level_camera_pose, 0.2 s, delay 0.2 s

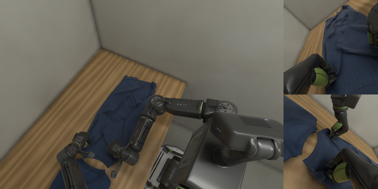R -104 957 156, 1 100 1, -82 0 57, 0, tips 13 37 124, 22 48 125, 2 49 125, -13 47 122, -28 49 110. L -268 960 213, 0 100 0, -14 0 -99, 0, tips 15 -37 125, 21 -50 126, 4 -49 125, -13 -48 122, -28 -49 109. Base. Camera 984, 5 87 50, 100 -5 0
R474739289501600501418500557000t500500500i500500500m500500500r500500500l500500500 L433740303500600500486500401000t500500500i500500500m500500500r500500500l500500500 B500500500

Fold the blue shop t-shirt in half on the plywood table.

R475732292501600501418500557000t507534483i496480490m503490494 L434733306500600499486499401000t504464482i497521490m501510495
